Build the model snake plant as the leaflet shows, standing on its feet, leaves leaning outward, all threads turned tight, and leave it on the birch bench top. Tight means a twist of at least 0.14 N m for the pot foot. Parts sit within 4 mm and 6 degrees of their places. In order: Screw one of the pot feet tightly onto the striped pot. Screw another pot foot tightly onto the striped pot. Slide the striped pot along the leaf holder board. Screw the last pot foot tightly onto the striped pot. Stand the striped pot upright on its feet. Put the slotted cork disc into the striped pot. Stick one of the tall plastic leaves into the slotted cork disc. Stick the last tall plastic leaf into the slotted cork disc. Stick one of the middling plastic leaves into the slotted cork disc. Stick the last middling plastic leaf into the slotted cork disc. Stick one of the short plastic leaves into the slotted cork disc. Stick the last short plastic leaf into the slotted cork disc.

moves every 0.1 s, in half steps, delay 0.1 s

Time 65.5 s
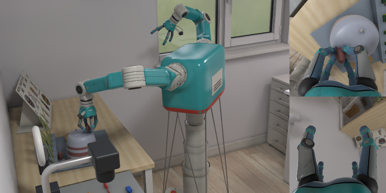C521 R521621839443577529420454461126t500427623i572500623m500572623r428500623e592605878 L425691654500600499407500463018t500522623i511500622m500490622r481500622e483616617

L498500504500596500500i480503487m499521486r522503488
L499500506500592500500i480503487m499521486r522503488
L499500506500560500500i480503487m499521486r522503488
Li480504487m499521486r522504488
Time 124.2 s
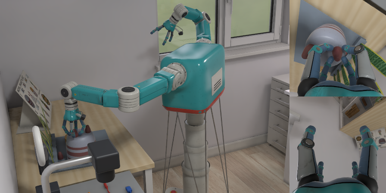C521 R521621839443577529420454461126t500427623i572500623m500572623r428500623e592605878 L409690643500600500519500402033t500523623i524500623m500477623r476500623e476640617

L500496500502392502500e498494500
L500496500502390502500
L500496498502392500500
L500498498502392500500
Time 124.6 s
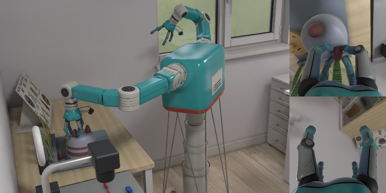C521 R521621839443577529420454461126t500427623i572500623m500572623r428500623e592605878 L409690643500600500585500447033t500523623i524500623m500477623r476500623e477639617

L502500500502392500500
L502498500502392500500
L502498500502392500500
L500498500502392500500
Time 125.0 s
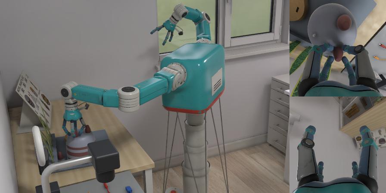C521 R521621839443577529420454461126t500427623i572500623m500572623r428500623e592605878 L409690643500600500597500526033t500523623i524500623m500477623r476500623e477640617

L500498500502392500500
L500496498502392500500
L502496498500392500500
L502498500500392500500e500496500
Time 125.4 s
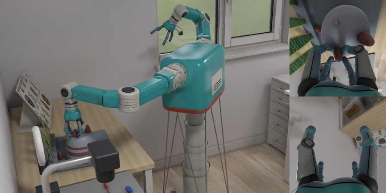C521 R521621839443577529420454461126t500427623i572500623m500572623r428500623e592605878 L409690643500600500547500588033t500523623i524500623m500477623r476500623e476640617

L500498502502392502500
L500498500502392502500
L502498498502392500500
L502498498502392500500
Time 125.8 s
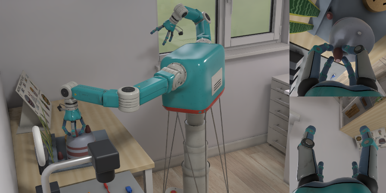C521 R521621839443577529420454461126t500427623i572500623m500572623r428500623e592605878 L409690643500600500469500595033t500523623i524500623m500477623r476500623e477640617

L500498500500420500500
L500496500500464500500
hold
hold
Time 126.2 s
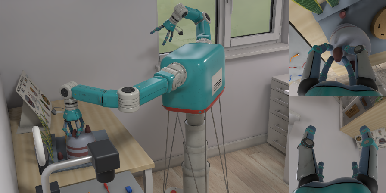C521 R521621839443577529420454461126t500427623i572500623m500572623r428500623e592605878 L409690643500600500437500577033t500523623i524500623m500477623r476500623e476640617

Lt500499500
Lt500495500i495500500m500504500r505500500
hold
Lt500495500m500504500
Lt500495500i495500500m500504500r505500500
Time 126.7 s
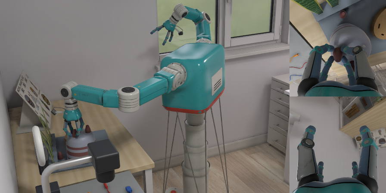C521 R521621839443577529420454461126t500427623i572500623m500572623r428500623e592605878 L409690643500600500437500578025t500518623i520500623m500480623r480500623e476640617

Lt500495500i495500500m500505500r500500499
L500500500t500500499i495500500m500499500
L500502500t500497499i498500499m500503499r504500499
Lt500490495i489500494m500513494r515500495
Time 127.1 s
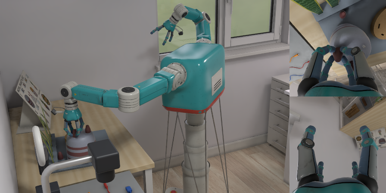C521 R521621839443577529420454461126t500427623i572500623m500572623r428500623e592605878 L409690643500600500437500578024t500517623i517500624m500480624r480500623e476640617

Lt500485493i482500490m500521490r521500491
L502502498t500485492i480500489m500522488r522500489
Lt500485492i480500489m500522488r522500488
Lt500484491i479500487m500523487r523500487
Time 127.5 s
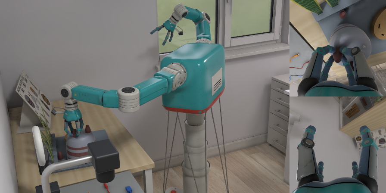C521 R521621839443577529420454461126t500427623i572500623m500572623r428500623e592605878 L409691643500600500437500578020t500515623i516500622m500482623r482500623e477641617

Lt500483490i477500486m500525486r525500486
Lt500482490i476500485m500525485r525500485
hold
L502500498
L502502498
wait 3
L500500498500524500500
L500500498500562500500
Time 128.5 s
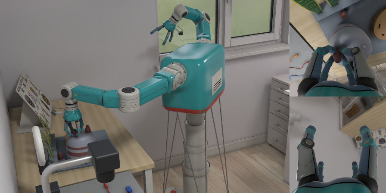C521 R521621839443577529420454461126t500427623i572500623m500572623r428500623e592605878 L409691643500600500442500582020t500515623i515500622m500482623r482500623e477641617

L502502498498586500500
L500502498498594500500
L500502498498596500500
L500500498498596500500
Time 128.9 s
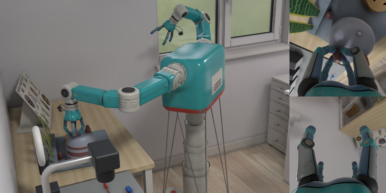C521 R521621840443577529420454461126t500427623i572500623m500572623r428500623e592605878 L409691644500600500506500600020t500515623i515500622m500482623r482500623e477641617

L501500496498596500500
L501502496498596500500
L499502496498594500500
L499500496498594500500
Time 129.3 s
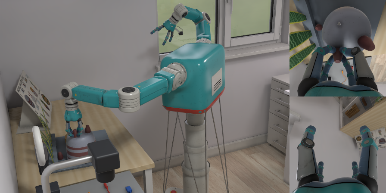C521 R521621840443577529420454461126t500427623i572500623m500572623r428500623e592605878 L409691644500600500569500572020t500515623i515500622m500482623r482500623e477641617

L499500496498596500500
L499502496498596500500
L496502498500594500500
L496502498500594500500
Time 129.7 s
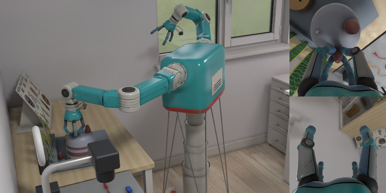C521 R521621840443577529420454461126t500427623i572500623m500572623r428500623e592605878 L409691644500600500599500510020t500515623i515500622m500482622r482500623e477640617

L496500498498596500500
L496500498498596500500
L496500499498596500500
L498500500500594502500
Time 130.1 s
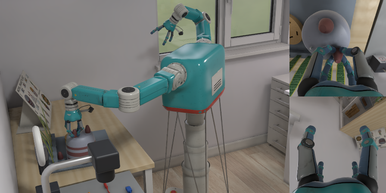C521 R521621839443577529420454461126t500427623i572500623m500572623r428500623e592605878 L409691643500600500582499443020t500515623i515500622m500482622r482500623e476640617

L498500500500594502500
L498500502498596500500
L498502502498596500500
L498502502500594500500
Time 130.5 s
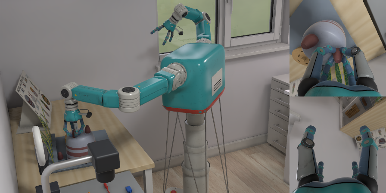C521 R521621839443577529420454461126t500427623i572500623m500572623r428500623e592605878 L409691643500600500525500403019t500515623i515500622m500483622r483500623e477640617

L498500502500594500500
L500500502500596500500
L499500504500596500500
L499500504500596500500
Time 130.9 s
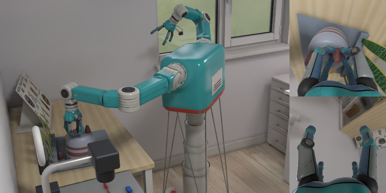C521 R521621839443577529420454461126t500427623i572500623m500572623r428500623e592605878 L409691643500600500457500410019t500515623i515500622m500483622r482500623e477640617

L499500504500596500500
L499502504500596500500
L501502504500596500500
L501500504500596500500
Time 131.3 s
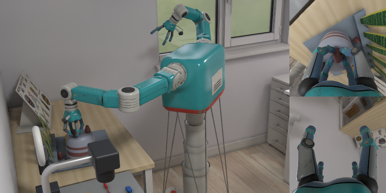C521 R521621839443577529420454461126t500427623i572500623m500572623r428500623e592605878 L409691643500600500408500460019t500515623i515500622m500483622r483500623e476640617

L501500504498594500500
L501500504500564500500
hold
L504500502
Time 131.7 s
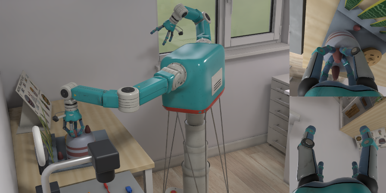C521 R521621839443577529420454461126t500427623i572500623m500572623r428500623e592605878 L409691643500600500400500504019t500515623i515500622m500482622r483500622e476640617

L504500502500502500500
L500498500500500500500
hold
hold
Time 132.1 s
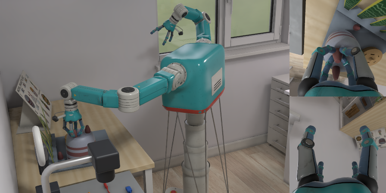C521 R521621839443577529420454461126t500427623i572500623m500572623r428500623e592605878 L408691643500600500400500504021t500516623i516500622m500482623r482500623e476640617

hold
Lt500483490i478500487m499524486r523500487
Lt500492496i489500495m500512495r512500495
Lt500501500i499500500m500500501r500500501
L502498500t500502500i501500500m500499500r499500500
Lt500502500i502500500m500498500r498500500
Lt500503499i503500499m500497499r497500499
hold
Lt500502500m500499500
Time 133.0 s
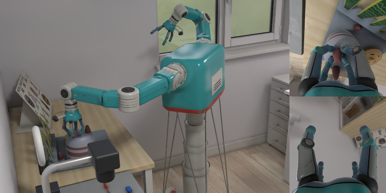C521 R521621839443577529420454461126t500427623i572500623m500572623r428500623e592605878 L409691643500600500400500504028t500520622i520500622m500478623r479500623e476640617

Lt500502500i502500500
L502496500500492500500i502500501
L505494505500476500500
L505492505500448500500m500499500
L502494500502416502500
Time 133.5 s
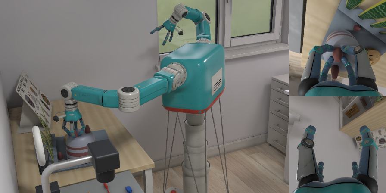C521 R521621839443577529420454461126t500427623i572500623m500572623r428500623e592605878 L409691644500600500400500491030t500522623i522500623m500478623r478500623e477640617

L500496500502398502500
L502498500502392500500
L502498500502392500500
L500498498502392500500
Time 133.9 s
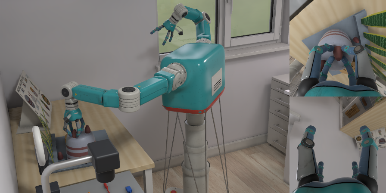C521 R521621839443577529420454461126t500427623i572500623m500572623r428500623e592605878 L409690644499600500434500425031t500522623i522500623m500478623r478500623e477640617

L500498498502392500500t500500501
L502498500502392500500
L502498500502392500500
L500498500502392500500
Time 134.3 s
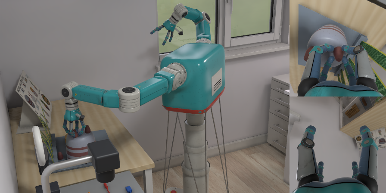C521 R521621839443577529420454461126t500427623i572500623m500572623r428500623e592605878 L409690644499600500510500400031t500522624i522500623m500478623r478500623e477641617

L500498500502392500500
L500498500502392500500
L502498500502392500500
L502498498502392500500e502496498
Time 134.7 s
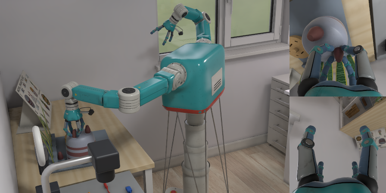C521 R521621839443577529420454461126t500427623i572500623m500572623r428500623e592605878 L409690644499600500579500439031t500522624i522500623m500478623r478500623e477641617

L500498498502392500500
L500496500502392500500
L502496500502392500500
L502498500502392500500
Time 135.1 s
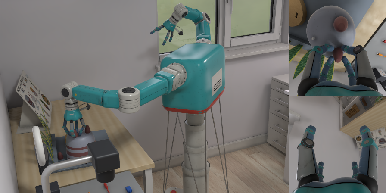C521 R521621839443577529420454461126t500427623i572500623m500572623r428500623e592605878 L409690644500600500599500515031t500522624i522500623m500478623r478500623e477641617

L500498500502392500500
L500498500502392500500
L500498500502392500500
L502498498500392500500
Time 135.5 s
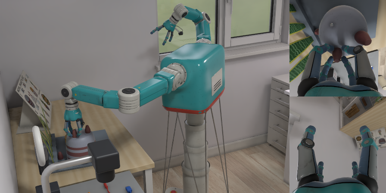C521 R521621839443577529420454461126t500427623i572500623m500572623r428500623e592605878 L409690644500600500556500583031t500522624i522500623m500477623r478500623e477642617

L502496498500392500500
L500496500502392500500
L500498500502392502500e502496498
L500498500502392502500
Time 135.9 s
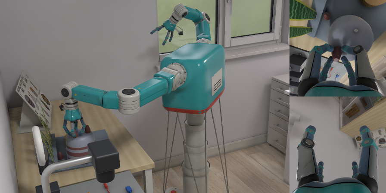C521 R521621839443577529420454461126t500427623i572500623m500572623r428500623e592605878 L409690644500600500478500598031t500522624i522500623m500477623r478500623e477642617

L502498498500420500500
L502498500500464500500
L502498500500492500500
hold
